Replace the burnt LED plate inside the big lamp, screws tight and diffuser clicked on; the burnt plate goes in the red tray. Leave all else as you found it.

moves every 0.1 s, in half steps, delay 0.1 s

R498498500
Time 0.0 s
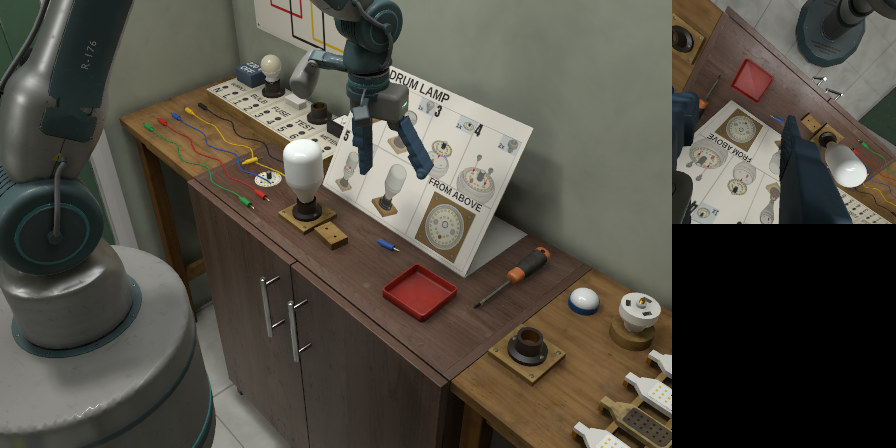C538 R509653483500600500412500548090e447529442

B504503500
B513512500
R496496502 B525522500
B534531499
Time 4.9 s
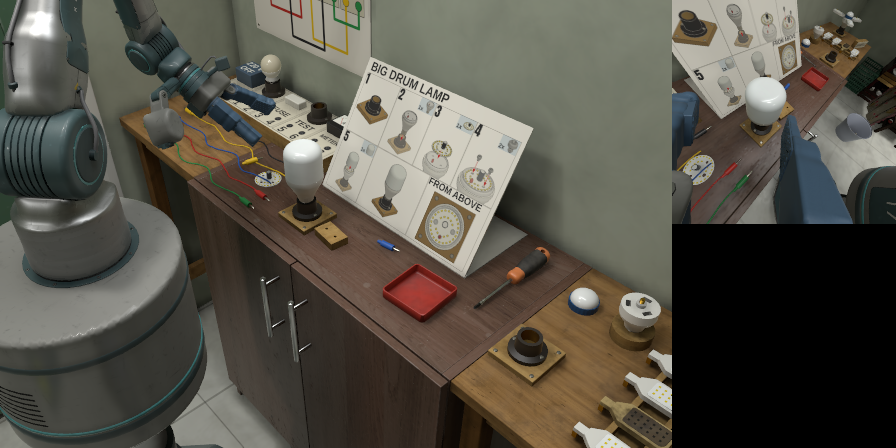C538 R458663529572563473465500406090e405537508

R545532474
R560542469
R564546469
R557544473500498502500
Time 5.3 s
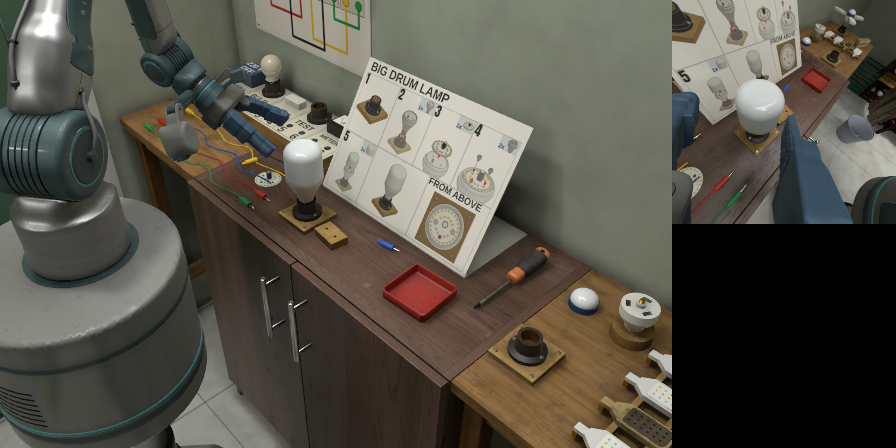C538 R468671524572563473464500407090e414542512

R545536480
R535526486
R520516493
R510508497
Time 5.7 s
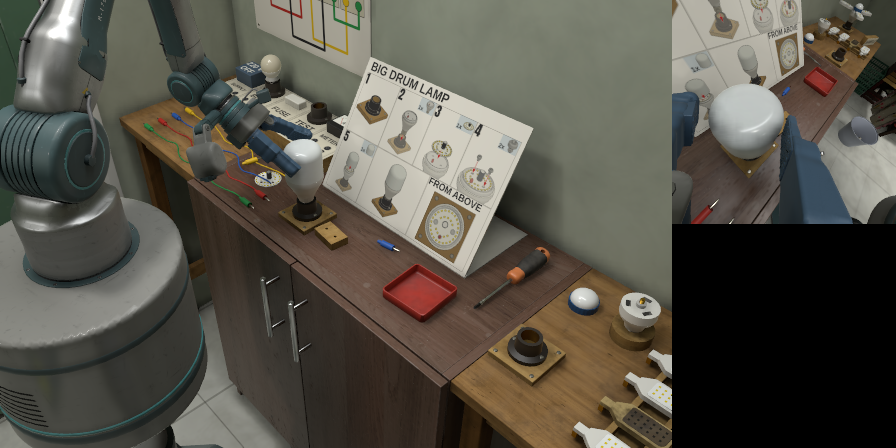C538 R477678521572564473465500406090e422546515

R504502500
hold
R500498500
R500498498500500500481
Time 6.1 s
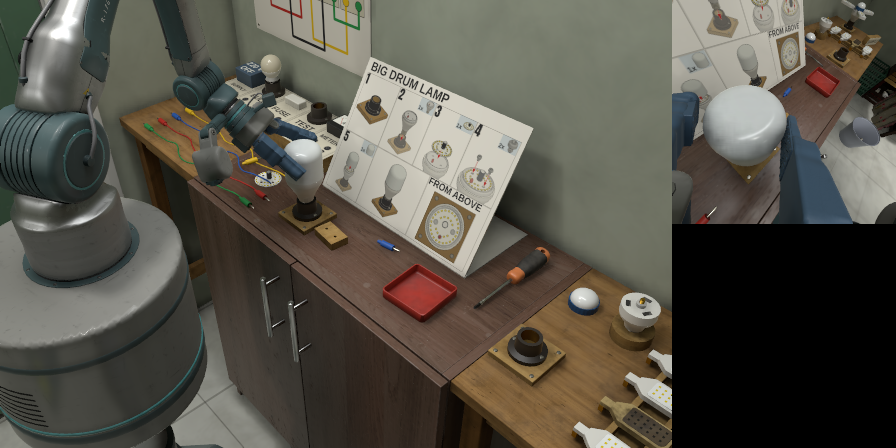C538 R478679521572564473465500406090e422547515

R500498498
hold
hold
hold
hold
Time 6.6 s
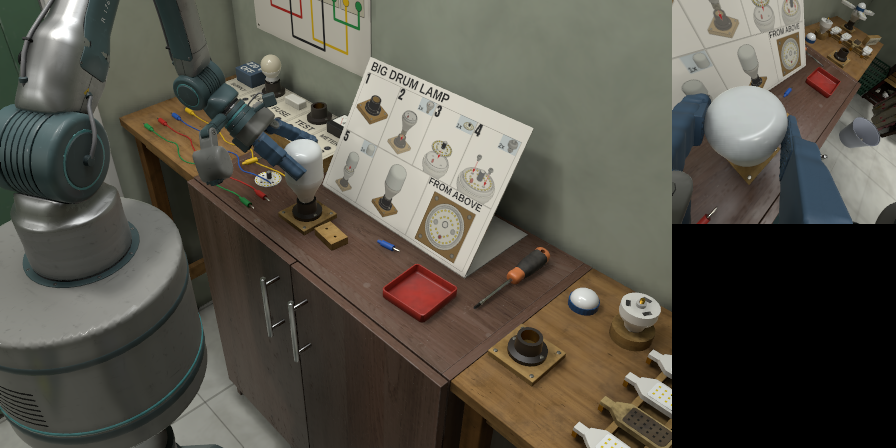C538 R479679521572564473465500406081e422547515

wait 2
R498496498
R500494498
R500492498
hold
R500494498
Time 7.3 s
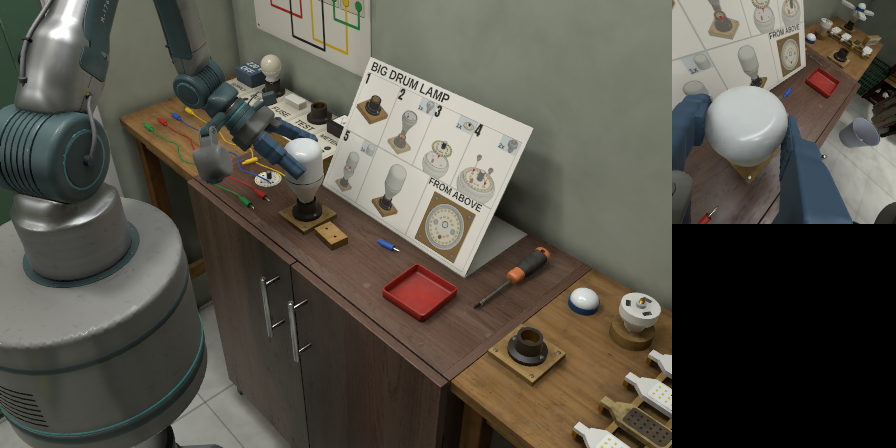C538 R479678521572564473465500406080e422546514

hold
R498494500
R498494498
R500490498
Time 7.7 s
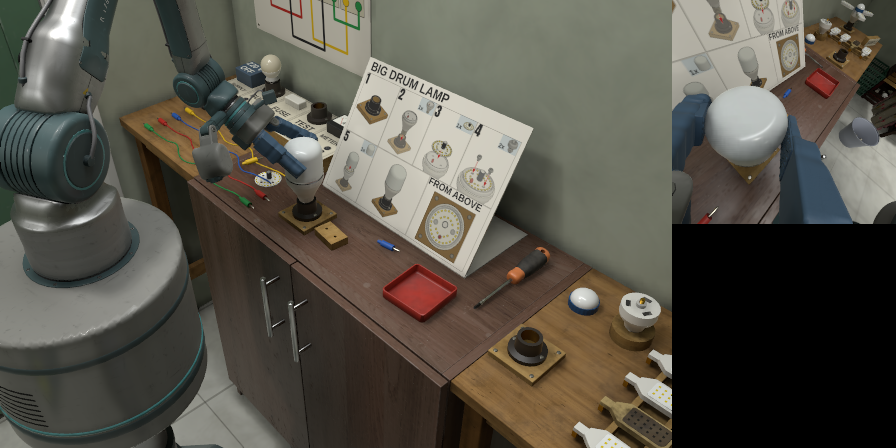C538 R479678522572564473465500406080e422546514

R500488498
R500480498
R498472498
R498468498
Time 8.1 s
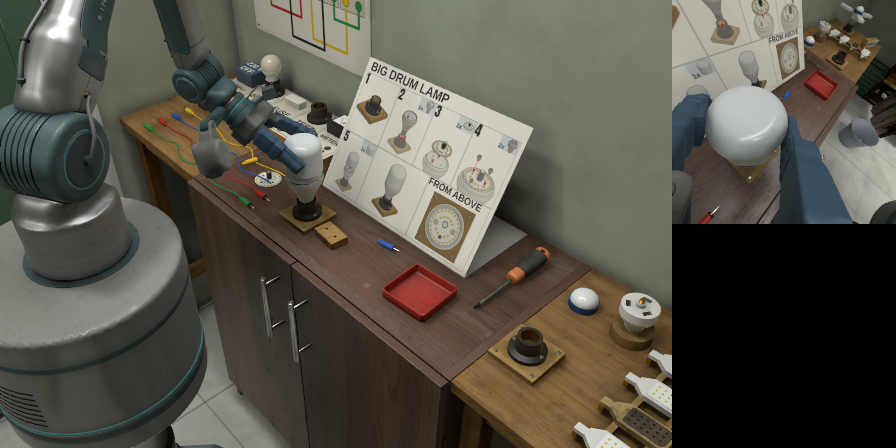C538 R479675522572564473465500406081e421544512

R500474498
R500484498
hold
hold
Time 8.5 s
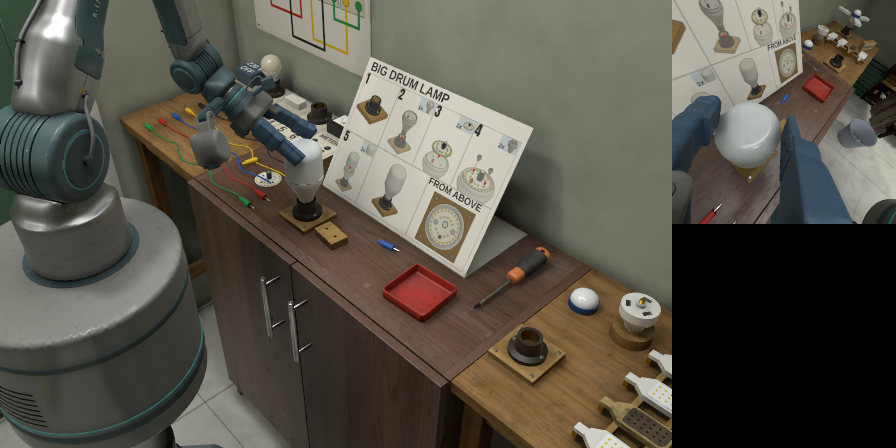C538 R479671521572564473465500406072e420541509

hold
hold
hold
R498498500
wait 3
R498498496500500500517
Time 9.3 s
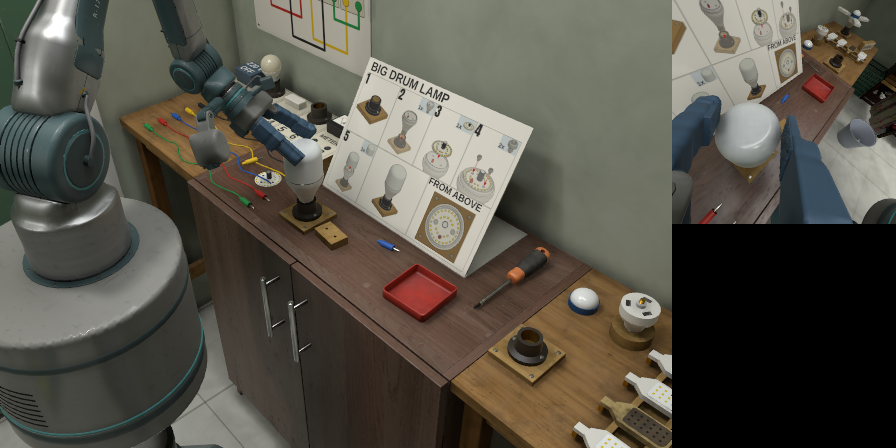C538 R478671521572564473465499406072e420541509

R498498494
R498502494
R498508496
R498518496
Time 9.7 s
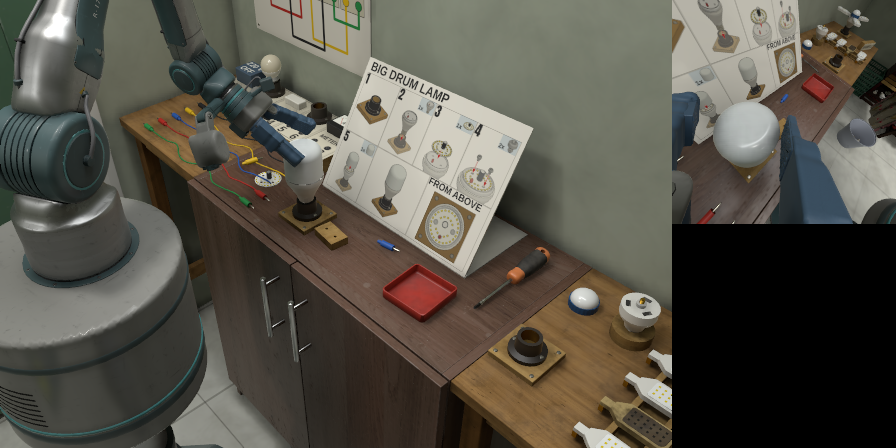C538 R478672521572564473465499406089e420541510

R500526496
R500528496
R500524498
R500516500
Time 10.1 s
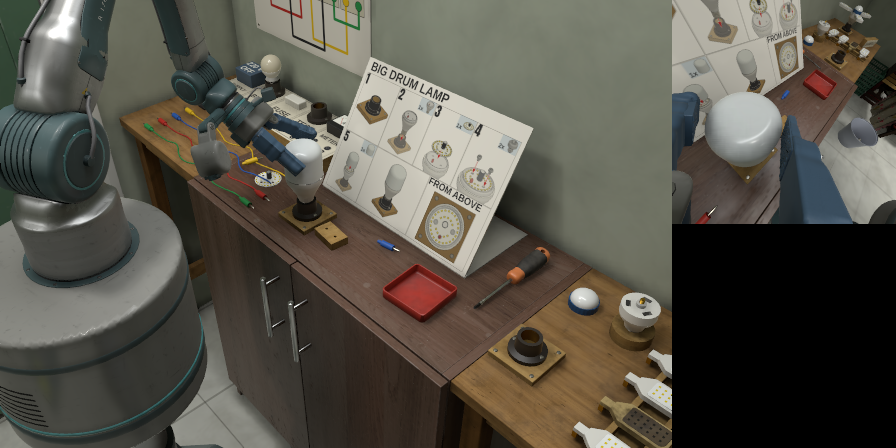C538 R478677521572564473465499406089e421545513

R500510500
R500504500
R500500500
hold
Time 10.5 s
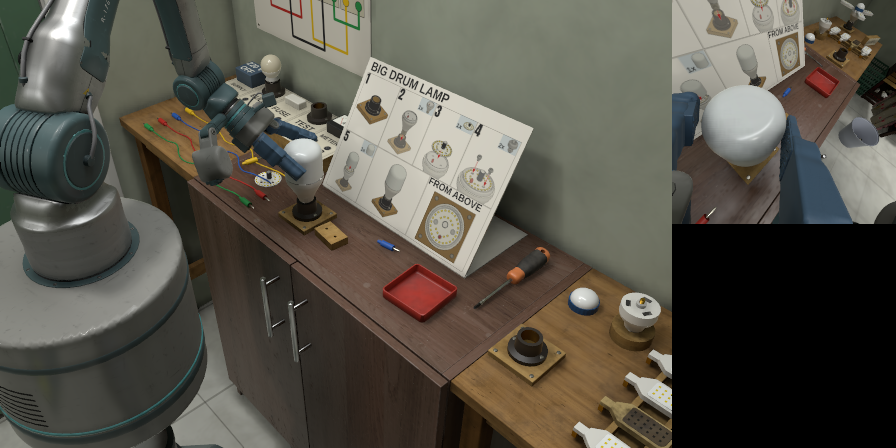C538 R478679521572564473465499406089e422547515

hold
R500498500502500500482
hold
hold
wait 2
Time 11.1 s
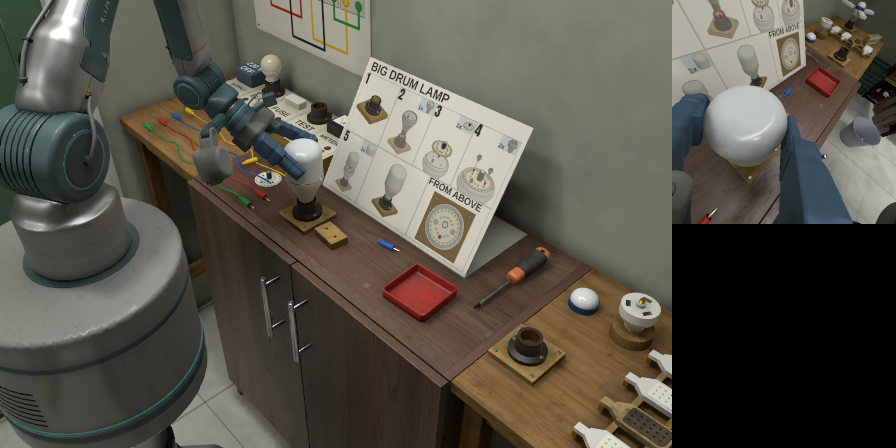C538 R479679521572564473465500406082e422547515

hold
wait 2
R500496498
R500494498
R500490498
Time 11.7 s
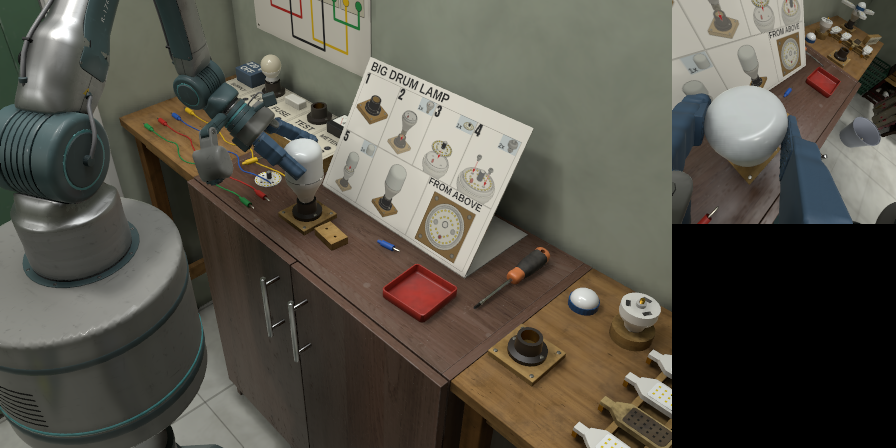C538 R479679521572564473465500406081e422547515

R500490498
R500488498
R500484498
R498476500
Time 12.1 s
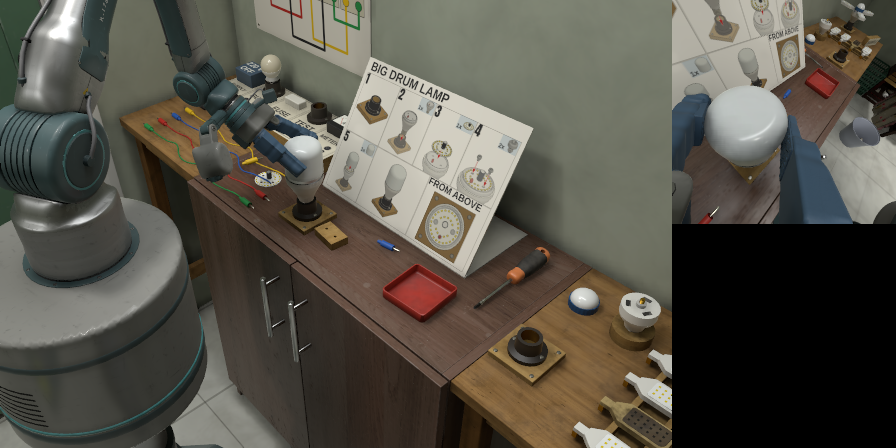C538 R479677521572564473465500406081e422545513

R498470498
R498470498
R500474498
hold
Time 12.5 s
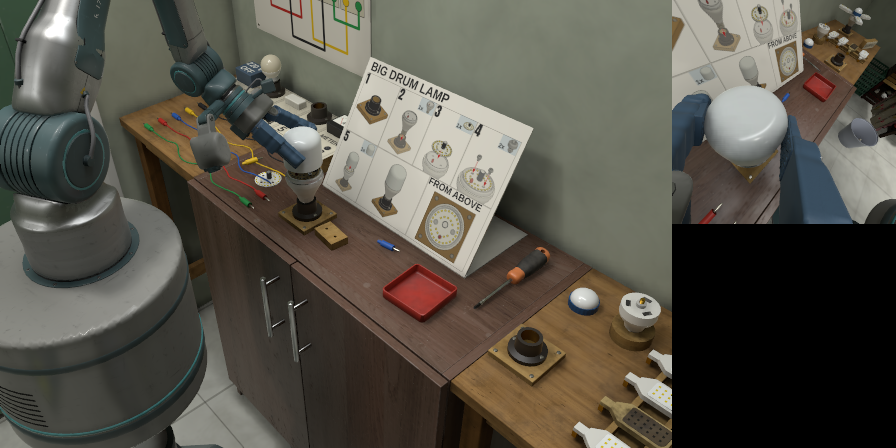C538 R479671521572564473465500406081e420541510

R500494498
hold
hold
R494494496
R485490489
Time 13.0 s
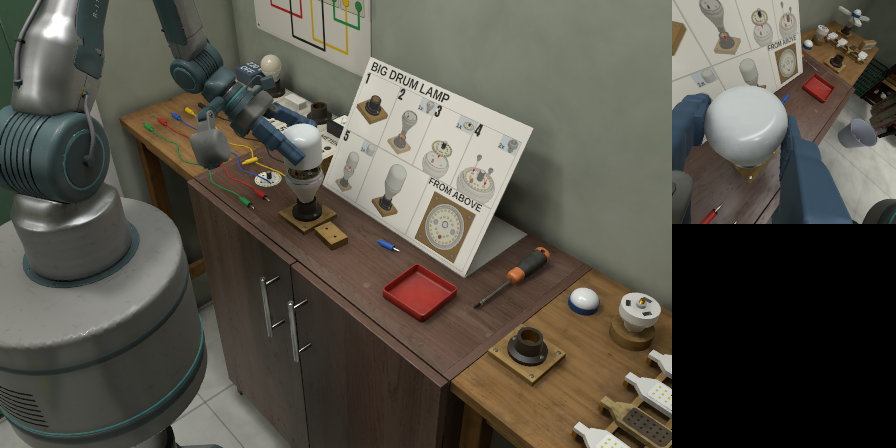C538 R479671521572564473465500406081e420540509

R463486478
R440488465
R416498456
R402510455498500500500
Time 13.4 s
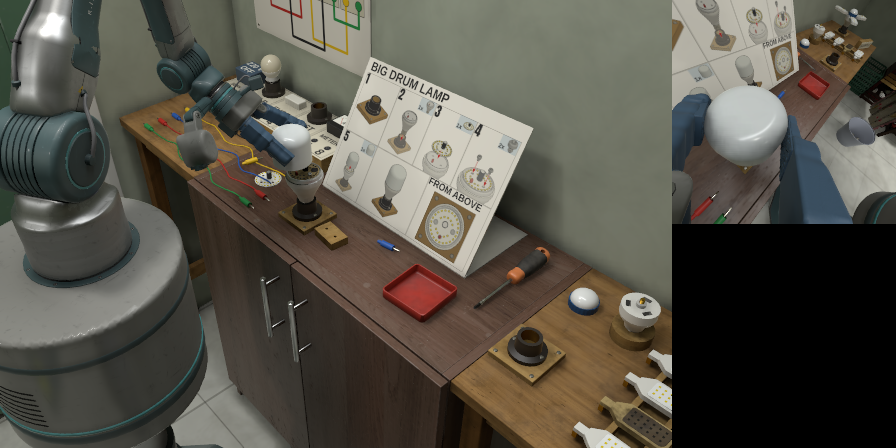C538 R472669517572564474465500406081e415538507

R407530473498496500500
R426548496498492500500
R461564528500484502500
R495574556500478502500
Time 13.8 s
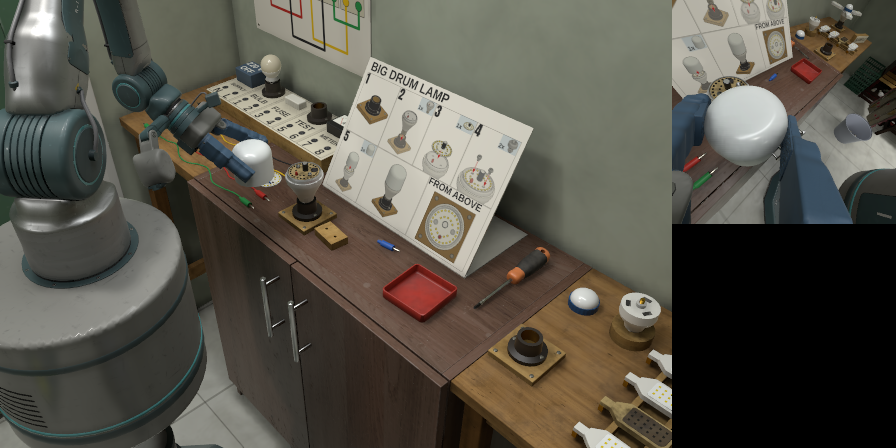C538 R452676513574563477470500405081e402544516

R530574576500474502500
R552568585502472502500
R566560587502474502500
R570556584502478502500
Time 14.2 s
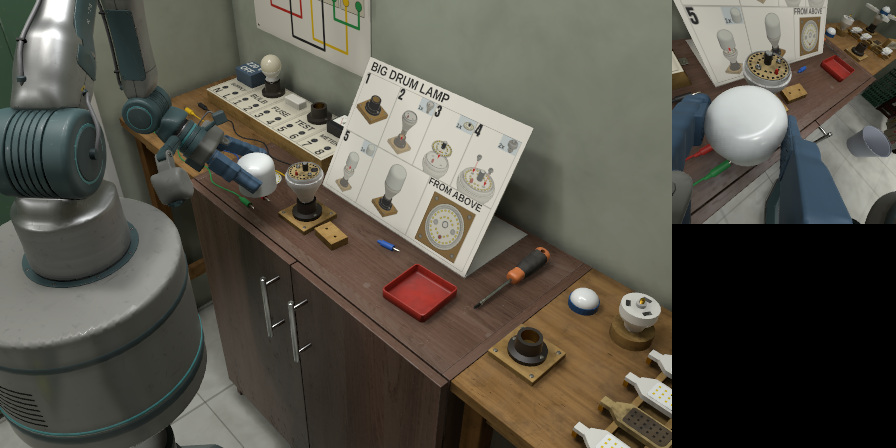C538 R457689527577563488485499401081e406555526

R564552573502484500500
R551546557502488500500
R532540536502492500500
R517534519502494500500
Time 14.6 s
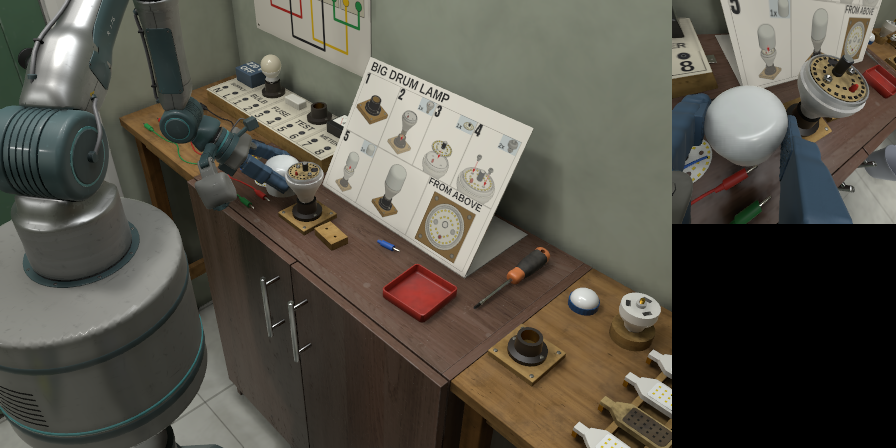C538 R470701543577564497497499400081e416566532

R508522506
R504512500
R500504498
hold
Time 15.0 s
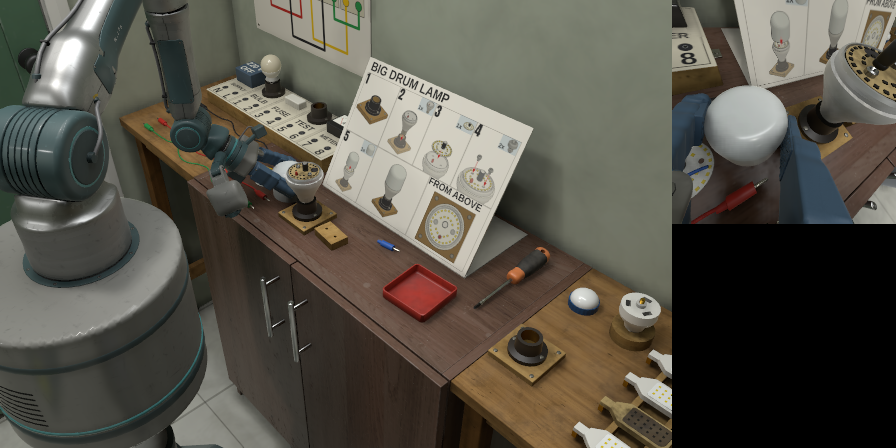C538 R472707545577564499499500400081e419572534

hold
R500500498500500500510
hold
hold
hold
